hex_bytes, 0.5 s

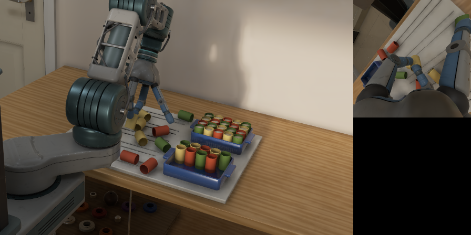R -73 662 1346, -18 88 -44, 34 48 81, 0, tips 0 -9 157, 120 0 142, 0 10 157, -120 0 142. Base. Camera 764, 4 44 90, 100 -9 0

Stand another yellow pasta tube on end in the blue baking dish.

2536927D04B37BE758FFF800800800800800800800800800800800800800800800
